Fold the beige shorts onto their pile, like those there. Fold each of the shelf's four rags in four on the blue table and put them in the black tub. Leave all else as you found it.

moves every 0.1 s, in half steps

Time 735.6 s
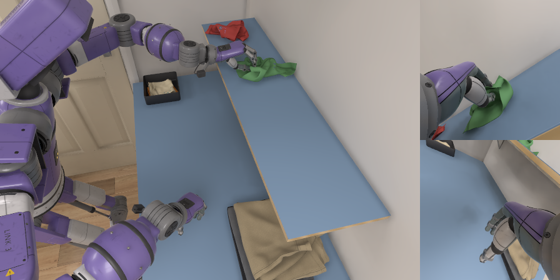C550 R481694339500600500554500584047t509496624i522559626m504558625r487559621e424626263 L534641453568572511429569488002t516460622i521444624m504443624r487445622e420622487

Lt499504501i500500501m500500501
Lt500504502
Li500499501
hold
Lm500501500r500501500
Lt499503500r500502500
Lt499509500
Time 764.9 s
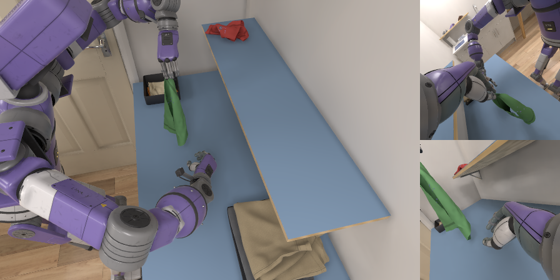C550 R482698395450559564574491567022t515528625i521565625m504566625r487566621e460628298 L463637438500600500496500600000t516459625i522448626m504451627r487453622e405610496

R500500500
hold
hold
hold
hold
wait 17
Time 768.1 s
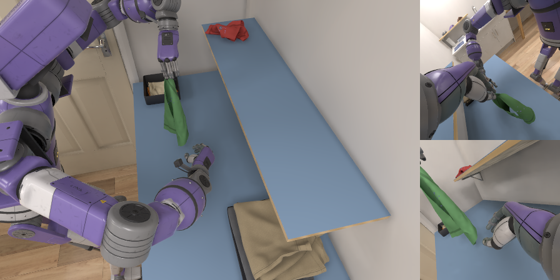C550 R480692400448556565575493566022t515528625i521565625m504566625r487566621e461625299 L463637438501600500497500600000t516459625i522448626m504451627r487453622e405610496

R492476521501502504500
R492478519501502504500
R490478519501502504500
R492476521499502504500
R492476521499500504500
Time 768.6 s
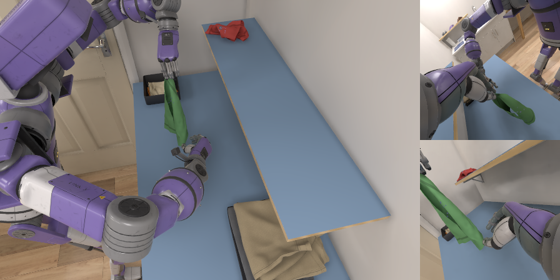C550 R478686406447554566576496565022t515528625i521565625m504566625r487566621e462622301 L463637438501600500497500600000t516459625i522448626m504451627r487453622e405610496

R492478521501500506500
R492478519501502506500
R493480517501502504500
R493482517502502502500
R493484513502502502500
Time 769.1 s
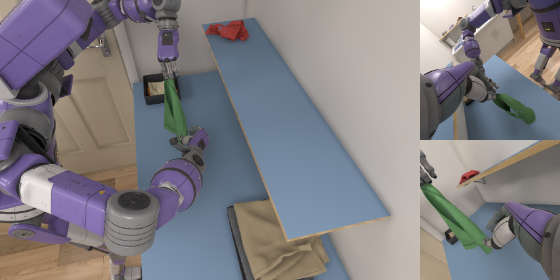C550 R476680411446551567577499564022t515528625i521565625m504566625r487566621e463620303 L463637438501600500497500600000t516459625i522448626m504451627r487453622e405610496

R496488509
R499494506500500502500
hold
R500500500
hold
Rt500498500i500502500m500502500r500502500
R498494500500504500500t500497500i500503500m500503500r500503500
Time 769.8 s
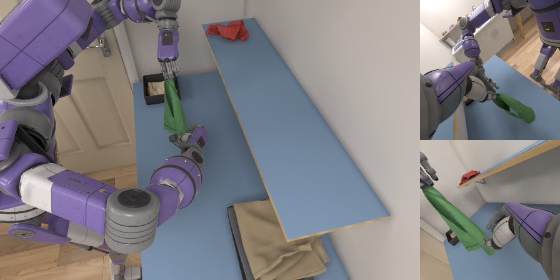C550 R475679412445550567577500563022t515528625i521565625m504566625r487567621e463619303 L463637438501600500497500600000t516459625i522448626m504451627r487453622e405610496

R494488501500506500500
R489484502500510500500
R487478504500514500500
R485476505500516500500
R485474505500516500500
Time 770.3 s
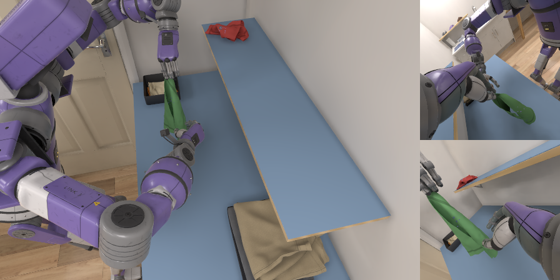C550 R473674413453550572584500555028t515525625i521568625m504568625r487569621e460624297 L463637438501600500497500600000t516459625i522448626m504451627r487453622e405610496

R482476507500516500500
R482476509502518500500
R482476509502518500500
R482476511500518500500
R481478513500520500500
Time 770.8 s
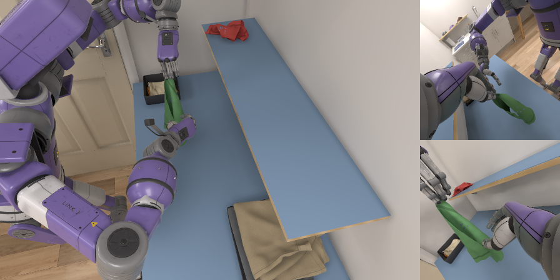C550 R468667415465550579592500540028t515525625i521568625m504568625r487569621e456636293 L463637438501600500497500600000t516459625i522448626m504451627r487453622e405610496

R481478515500520500500
R483480517502518500500
R480482521502518500500
R482486519500516500500
R485486517500516500500
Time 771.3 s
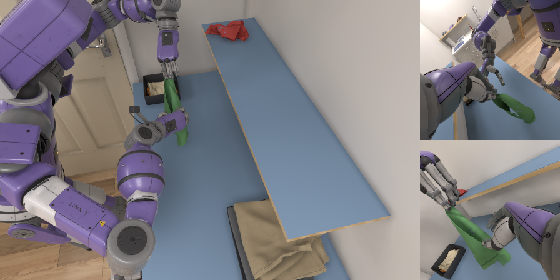C550 R464662420480550584597500523028t515525625i521568625m504568625r487569621e457644299 L463637438500600500497500600000t516459625i522448626m504451627r487453622e405610496

R487488514500512500500
R488492512500508500500
hold
hold
hold
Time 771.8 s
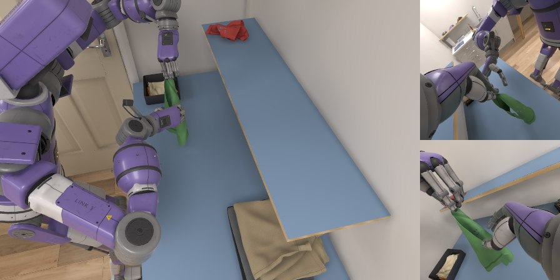C550 R462660422486550585599500517028t515525625i521568625m504568625r487569621e459646304 L463637438501600500497500600000t516459625i522448626m504451627r487453622e405610496

R497500504
R494500509
R491502515 L500500500
R489502516
R488502518500502500500
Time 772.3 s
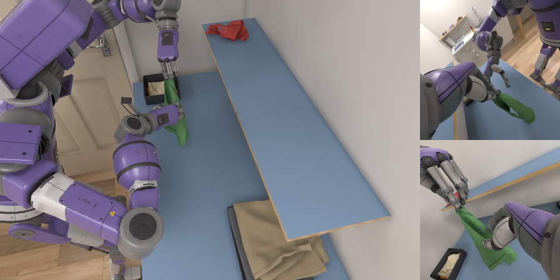C550 R460660426486550585599500516028t515525625i521568625m504568625r487569621e459647308 L463637438501600500496500600000t516459625i522448626m504451627r487453622e405610496

R488504520
R488504522e507506528
R488502522e507502528
R488502522e507506528
R488504522e505510527
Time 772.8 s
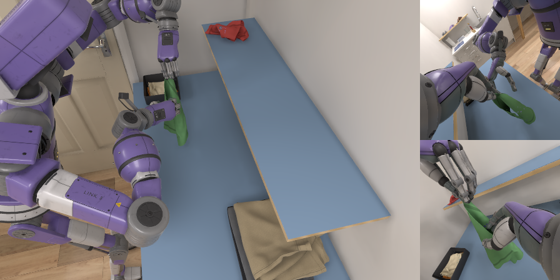C550 R457661431486550586599500516028t515525625i521568625m504568625r487569621e461650315 L463637438500600500497500600000t516459625i522448626m504451627r487453622e405610496

R490504522e503508527
R490504521
R493504515
R496504509
R499506506
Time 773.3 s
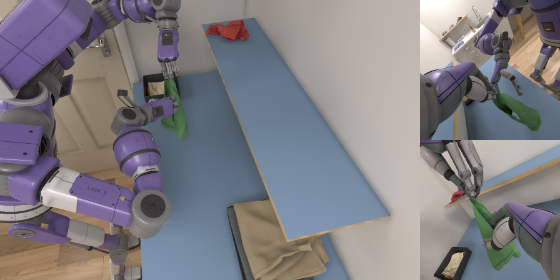C550 R455662436486550586599500516028t515525625i521568625m504568625r487569621e461652321 L463637438500600500497500600000t516459625i522448626m504451627r487453622e405610496

R500512500
R500518498
R501524496
R503526496
R503526496
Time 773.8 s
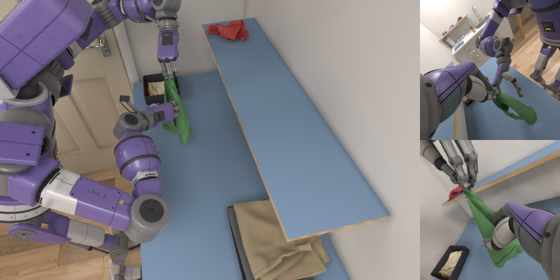C550 R455668435486550586599500516028t515525625i521568625m504568625r487569621e460655320 L463637438501600500497500600000t516459625i522448626m504451627r487453622e405610496

R503528496500498500500e494508489
R503530496e496506487
R503528494498496500500
R501528494498494500500
R503528496
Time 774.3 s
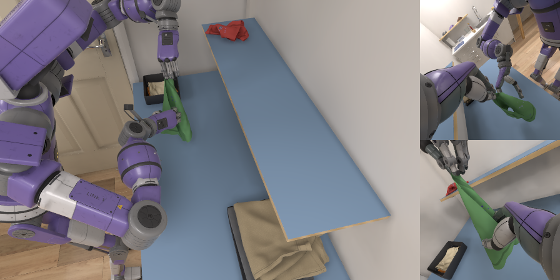C550 R456676434483551585598500519028t515525625i521568625m504568625r487569621e458657316 L463637438501600500496500600000t516459625i522448626m504451627r487453622e405610496

R503530496500496500500
R503528494498494500500
R503528494498494500500
R505526495498494500500
R503526493498494500500e498496489
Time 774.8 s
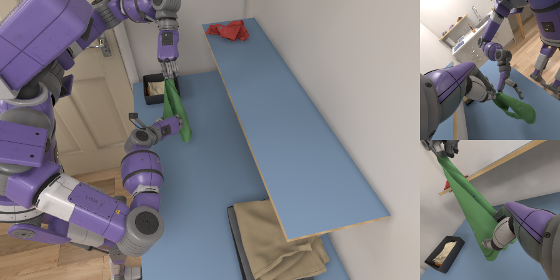C550 R456684433479552583597500525028t515525625i521568625m504568625r487569621e456659313 L463637438501600500497500600000t516459625i522448626m504451627r487453622e405610496

R503528493498492500500
R503522494498492500500
R503518494498494500500
R503514496
R500508498500498500500
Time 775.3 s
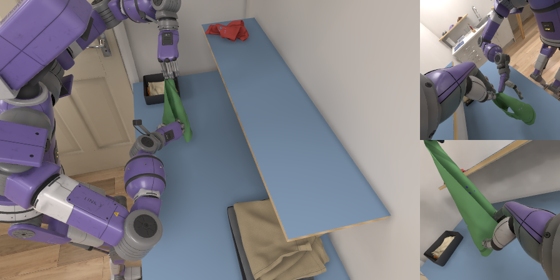C550 R457689431475553581596500530028t515525625i521568625m504568625r487569621e455659311 L463637438501600500497500600000t516459625i522448626m504451627r487453622e405610496

hold
hold
hold
hold
hold
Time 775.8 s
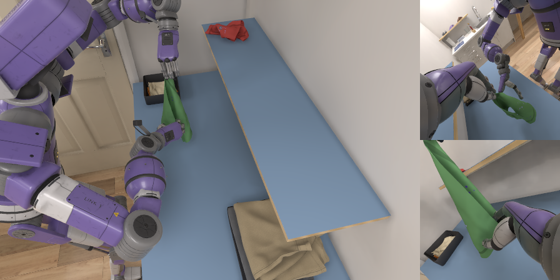C550 R457689431475553581595500530028t515525625i521568625m504568625r487569621e455659311 L463637438501600500497500600000t516459625i522448626m504451627r487453622e405610496

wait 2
R500502498
R501506496
R501510492498500500500
R502512490
R502514488
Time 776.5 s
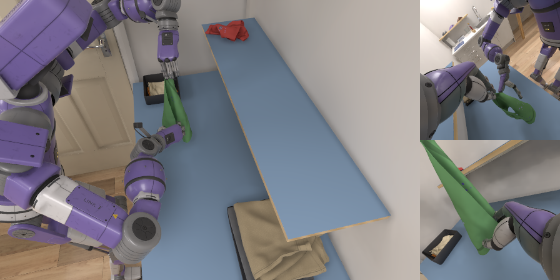C550 R457691429475554581595500530028t515525625i521568625m504568625r487569621e454659309 L463637438501600500497500600000t516459625i522448626m504451627r487453622e405610496

R504514489498500500500
R504514489
R504514489498500500500
R504512489498500500500
R504510491
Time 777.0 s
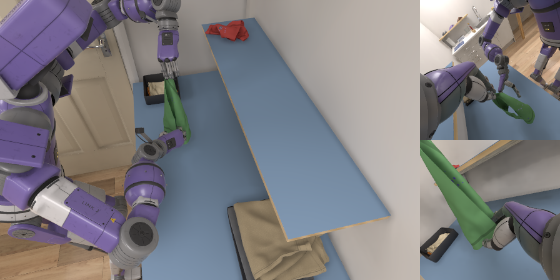C550 R458695426475555580595500530028t515525625i521568625m504568625r487569621e453660307 L463637438501600500497500600000t516459625i522448626m504451627r487453622e405610496

R501510492498500500500e501496494
R501506494e503494496
R501502496
hold
hold
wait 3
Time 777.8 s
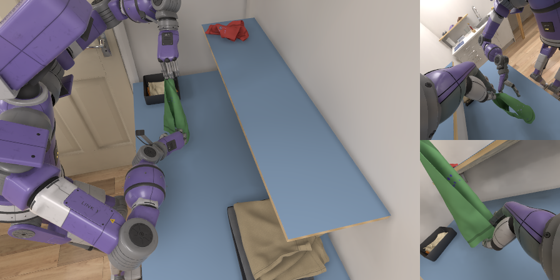C550 R459696425475556579595500530028t515525625i521568625m504568625r487569621e453659306 L463637438501600500497500600000t516459625i522448626m504451627r487453622e405610496

R504500501t500506500i500495500m500495500r500495500
R506498501
R506496503t500506500i500495500m500495500
R506496503t500505500i500495500m500495500r500495500
R506498501t500505500i500495500m500495500
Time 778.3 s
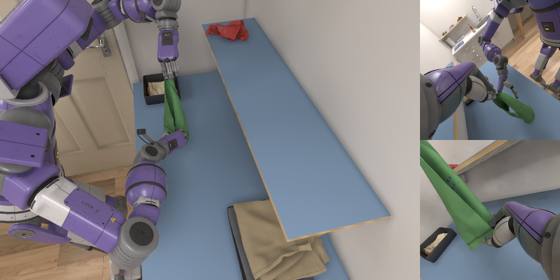C550 R460695426475556579595500530013t515533625i521561626m504561626r487563621e453659306 L463637438501600500497500600000t516459625i522448626m504451627r487453622e405610496

R504498501t500505500i500495500m500495500r500495500
R504500501t500505500i500495500m500494500r500495500
R506500501t500505500i500495500m500495500r500495500
Rt500505500i500494500m500494500r500495500
R504500501t500505500i500494500m500494500r500495500
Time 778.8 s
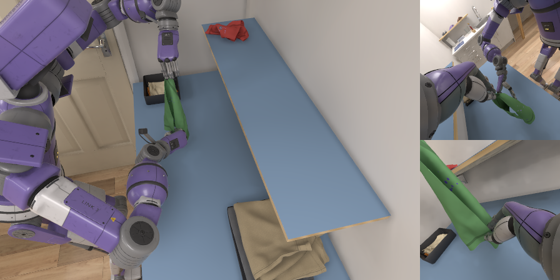C550 R461695426475556579595500530000t515539625i521554626m504553626r487555622e454658306 L463637438501600500497500600000t516459625i522448626m504451627r487453622e405610496

Rt500506500i500494499m500494500r500495500
Rt500507499i500493498m500494499r500495500
Rt500507498i500494498m500497498r500494500
Rt501513495i499491497m501495497
Rt501518493i498488496m501494497
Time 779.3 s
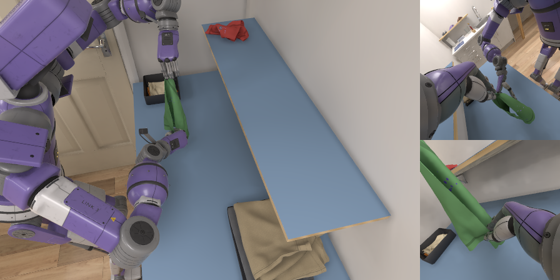C550 R461695426475556579595500530000t515539626i522553626m504550626r487547622e454658306 L463637438501600500497500600000t516459625i522448626m504451627r487453622e405610496

Rt501520493i498487495
hold
hold
hold
hold
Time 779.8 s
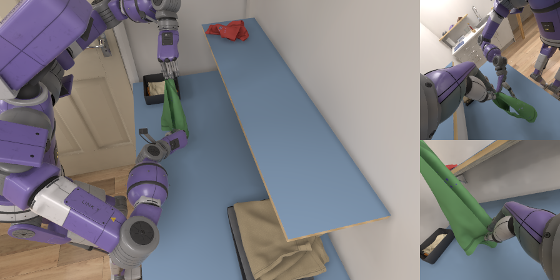C550 R461695426475556579595500530000t515538626i521551626m504550626r487547622e454658306 L463637438501600500497500600000t516459625i522448626m504451627r487453622e405610496

hold
hold
hold
hold
hold
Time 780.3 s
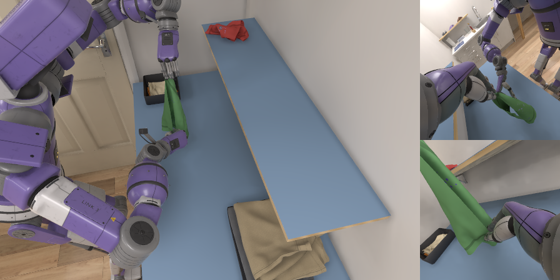C550 R461695426475556579595500530000t515538626i521551626m504550626r487547622e454658306 L463637438501600500497500600000t516459625i522448626m504451627r487453622e405610496

hold
hold
hold
hold
hold
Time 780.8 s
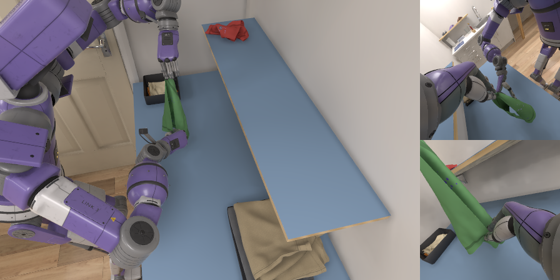C550 R461695426475556579595500530000t515538626i521551626m504550626r487547622e454658306 L463637438501600500497500600000t516459625i522448626m504451627r487453622e405610496

hold
hold
hold
hold
hold
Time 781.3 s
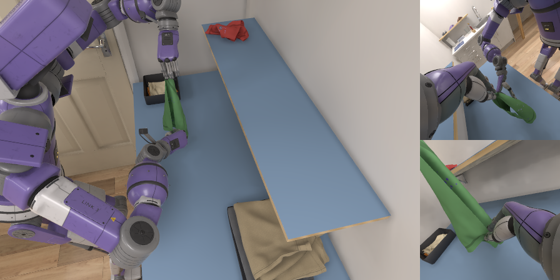C550 R461695426475556579595500530000t515538626i521551626m504550626r487547622e454658306 L463637438501600500497500600000t516459625i522448626m504451627r487453622e405610496

hold
hold
hold
hold
hold
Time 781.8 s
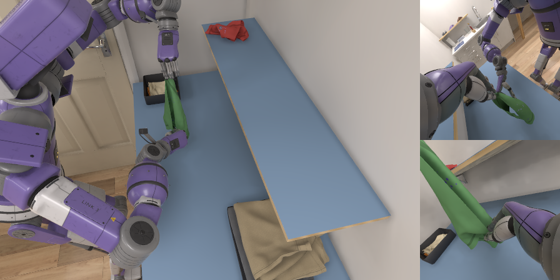C550 R461695426475556579595500530000t515538626i521551626m504550626r487547622e454658306 L463637438501600500497500600000t516459625i522448626m504451627r487453622e405610496

hold
hold
hold
hold
hold
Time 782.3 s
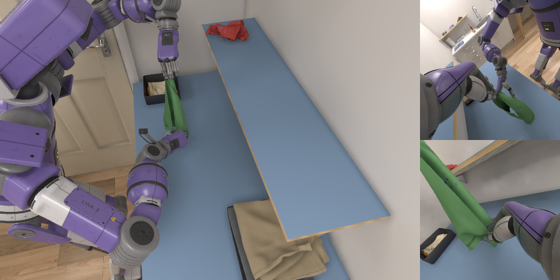C550 R461695426475556579595500530000t515538626i521551626m504550626r487547622e454658306 L463637438501600500497500600000t516459625i522448626m504451627r487453622e405610496

hold
hold
hold
hold
hold
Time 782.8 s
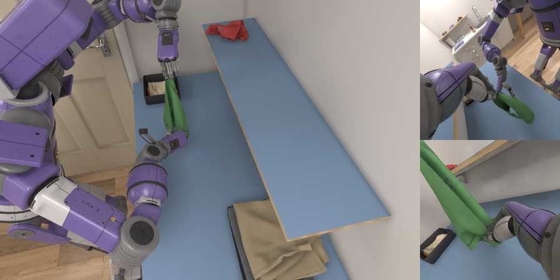C550 R461695426475556579595500530000t515538626i521551626m504550626r487547622e454658306 L463637438501600500497500600000t516459625i522448626m504451627r487453622e405610496

hold
hold
hold
hold
hold
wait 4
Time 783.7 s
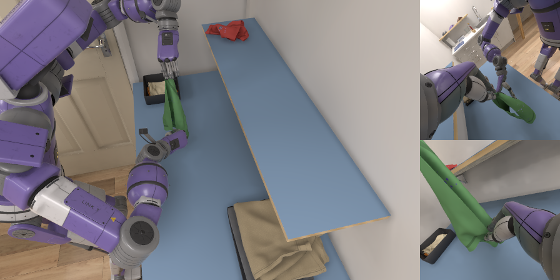C550 R461695426475556579595500530000t515538626i521551626m504550626r487547622e454658306 L463637438501600500497500600000t516459625i522448626m504451627r487453622e405610496

hold
R501498492496500499500 L498502500500494502500
R503496482494500499500 L498504500502488502500
R505494474490500498500 L498508502502482502500
R508494469488502498500 L498510502502478502500e478494510
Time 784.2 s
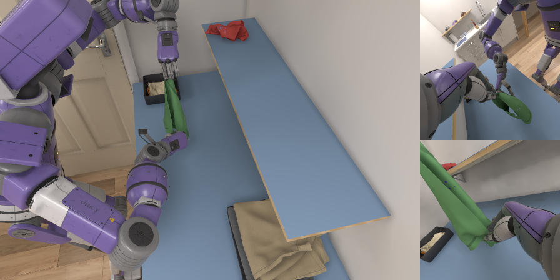C550 R462695422476559577595501530000t515538626i521551626m504550626r487547622e455655304 L463637438499600500488499599000t516459625i522448626m504451627r487453622e403610497

R509492465486502497500 L495512503502474502500
R507490463484500497500e510456479 L494510501501472504500
R507488463484500497500e512454482 L496512501499474504500
R507488463484500497500 L495512503499472504500
R506490467484500499500 L495512503501472504500
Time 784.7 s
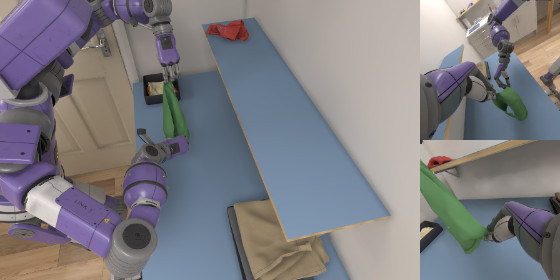C550 R464692412478570568596502528000t515538626i521551626m504550626r487547622e457645298 L462641439495600501463498593000t516459625i522448626m504452627r487453622e397610500

R506486469484500499500 L493510503502472502500
R506486469484500497500 L493512503499472504500
R506486471484500497500 L495512503499474504500
R505484472484500497500 L495512503499472504500
R505484472484500499500 L493512503499472504500
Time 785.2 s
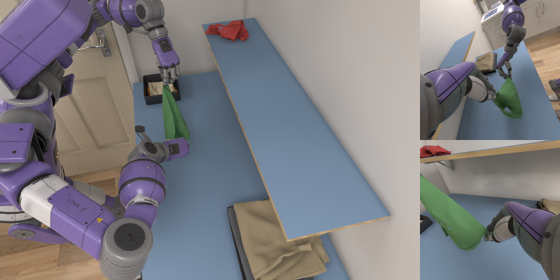C550 R466689403480580557596504528000t514538626i521551626m504550626r487547622e457636295 L460644439492600499441496580000t516459625i522448626m504452626r487453622e392611502

R503484472484500499500e503460494 L493512503499472504500
R503482474484500497500 L495510503499472504500
R504480476484500497500 L495510503499472504500
R504480478484500499500 L493512503499472504500
R502476478484500499500 L493512503500472502500
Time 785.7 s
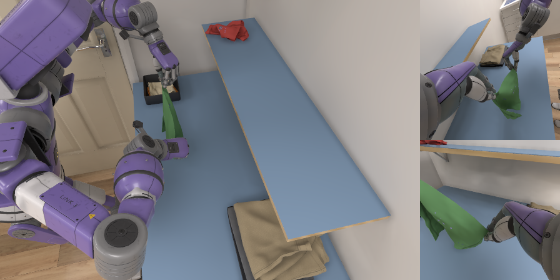C550 R467684396482587545596506526000t514538626i521551626m504550626r487547622e458626293 L458647440488599496422494562000t516459625i522448626m504452626r487453622e388611503

R502474480484500499500 L493512503499472504500
R501474482484500499500 L493512503499472504500e487494504
R501474484484500497500 L493512503497472504500
R501474484484500497500 L493512503498472502500
R501474484484500499500 L491514504497472504500
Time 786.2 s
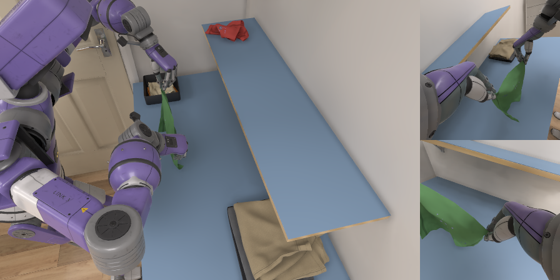C550 R467677390484593532596508525000t514538626i521551626m504550626r487547622e458618294 L457650441487599491408492539000t516459625i522448626m504452626r487453622e384611504

R501472486484498499500 L493512505497472504500
R500470488484498499500e503464515 L493512503497472504500
R500470492484500499500e505458515 L493512503499472504500
R497472493484500497500e505466517 L493510503500474502500
R497470495484500497500e506470523 L493510503498472502500
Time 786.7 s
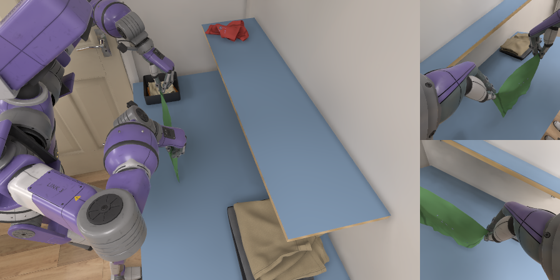C550 R467670386485597517596510524000t514538626i521551626m504550626r487547622e459609297 L455654441487598485401489514000t516459625i522448626m504452627r487453622e382612504

R496470497484500499500e506468521 L491512502496472501500
R496472499484498499500e505468525 L491512502496472501500
R498468500484498499500 L493510503498472502500
R498472500486500499500 L493514503497476504500
R498472500488500498500 L494510501498478502500
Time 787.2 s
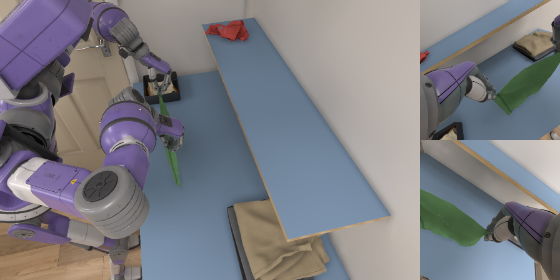C550 R466661385486599503596513523000t514538626i521551626m504550626r487547622e460600303 L453657442490597479402488488000t515459625i522448626m504452627r487453622e381613505

R496480501490498500500 L494508501498482502500
R498484502492500500500 L496504501498486502500
R500492500496500499500 L498502502500492502500
hold
hold
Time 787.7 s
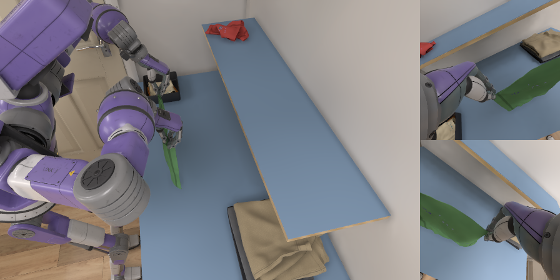C550 R466658385487599497596514523000t514538626i521551626m504550626r487547622e460597306 L452658442491597477404486477000t515459625i522448626m504452627r487453622e381613505

hold
hold
hold
hold
hold
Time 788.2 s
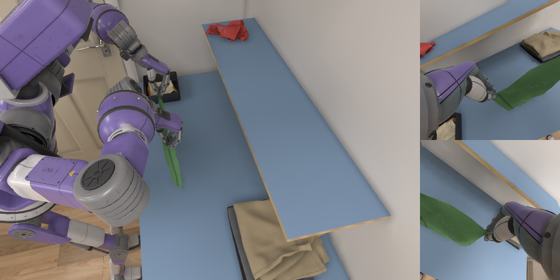C550 R466658385487599497596514523000t514538626i520551626m504550626r487547622e460597306 L452658442491597477404486478000t515459625i522448626m504452627r487453622e381613505

hold
hold
hold
hold
hold
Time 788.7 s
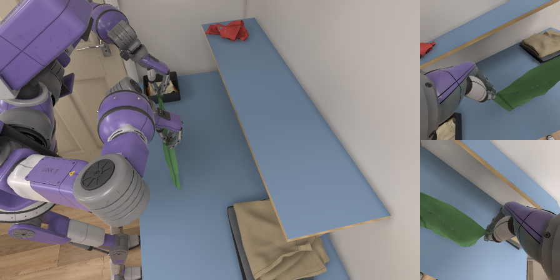C550 R466658385487599497596514523000t514538626i520551626m504550626r487547622e460597306 L452658442491597477404486478000t515459625i522448626m504452627r487453622e381613505

hold
hold
hold
hold
hold
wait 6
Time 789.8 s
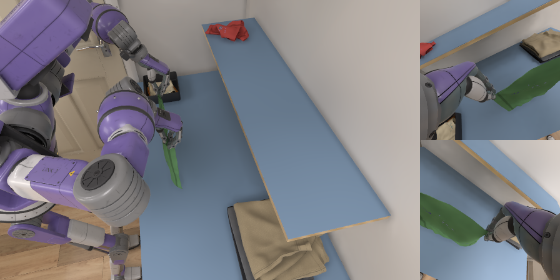C550 R466658385487599497596514523000t514538626i520551626m504550626r487547622e460597306 L452658442491597477404486478000t515459625i522448626m504452627r487453622e381613505

hold
hold
hold
hold
hold
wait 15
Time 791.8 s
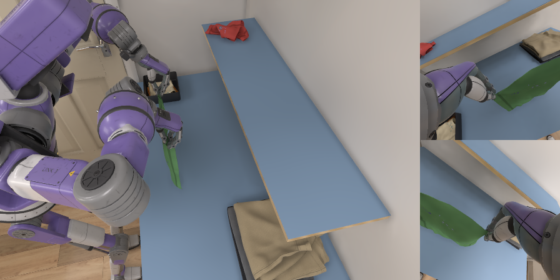C550 R466658385487599497596514523000t514538626i520551626m504550626r487547622e460597306 L452658442491597477404486478000t515459625i522448626m504452627r487453622e381613505

hold
hold
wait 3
R498502500498500502500 L500502500498500500500
R498504500494500501500 L498504502496498501500
R498506498492498500500 L497508504493498503500
